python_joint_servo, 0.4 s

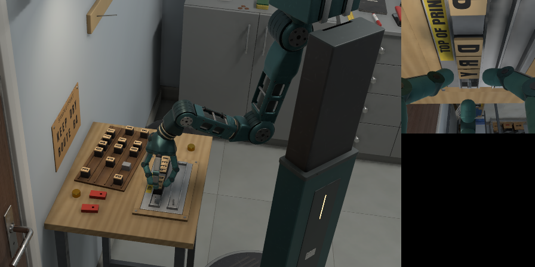R joints -71 4 114 -12 -85 -119, 175 380 58, -31 31 -90, -93 -29 22, 38, tips 0 -28 153, 24 14 152, -23 13 152. Torso joints 746. Base. Camera -946 1174 1239, 62 -53 -58, -61 -79 7
arm.servo_j([-1.235, 0.063, 1.983, -0.205, -1.488, -2.069])
arm.gripper.move(0.038)
arm.move_thumb(0.000, -0.028, 0.153)
arm.move_index(0.024, 0.014, 0.152)
arm.move_middle(-0.023, 0.013, 0.152)
torso.move(0.746)
base.move(0.000, 0.000, 0.000)

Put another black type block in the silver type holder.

arm.servo_j([-0.985, 0.082, 2.020, -0.079, -1.515, -2.270])
arm.gripper.move(0.039)
arm.move_thumb(0.000, -0.028, 0.152)
arm.move_index(0.023, 0.014, 0.152)
arm.move_middle(-0.024, 0.014, 0.152)
